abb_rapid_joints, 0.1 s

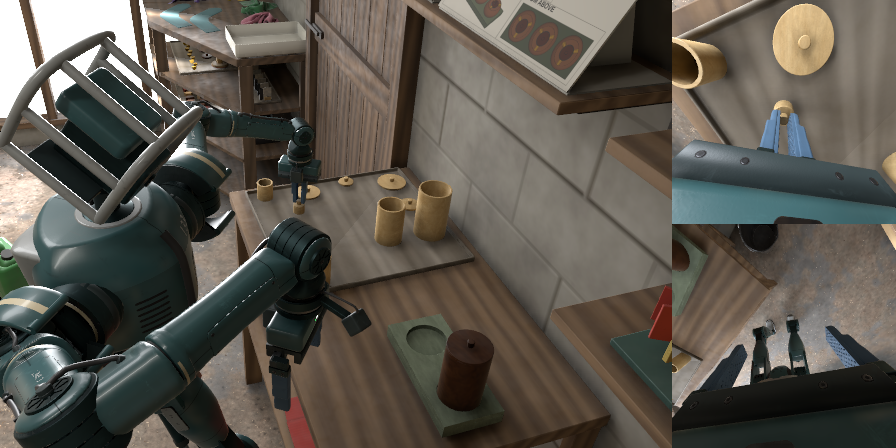R joints 125 35 -95 101 -59 99 -113, 397 -128 357, 0 0 -100, 0 -100 0, 110. L joints 91 124 -108 81 91 -73 53, 90 707 51, -1 1 -100, 99 10 -1, 12. Torso joints 418. Base. Camera 598 -679 1024, -22 78 -58, 95 30 4
T_ROB_R: MoveAbsJ [125.4,35.1,-95.2,101.0,-58.5,99.4,-112.8], vmax, fine, tool0;
T_ROB_R: g_MoveTo 110.0;
T_ROB_L: MoveAbsJ [90.9,123.7,-107.8,81.4,91.3,-73.2,53.5], vmax, fine, tool0;
T_ROB_L: g_MoveTo 12.3;
Set_torso [418.3];
Set_base [0.0,0.0,0.0];

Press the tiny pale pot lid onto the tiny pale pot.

T_ROB_R: MoveAbsJ [125.5,34.7,-95.1,100.7,-58.5,99.5,-112.7], vmax, fine, tool0;
T_ROB_L: MoveAbsJ [91.2,123.3,-108.9,80.8,91.5,-72.6,53.4], vmax, fine, tool0;
T_ROB_L: g_MoveTo 0.0;
Set_base [-0.1,0.1,0.0];
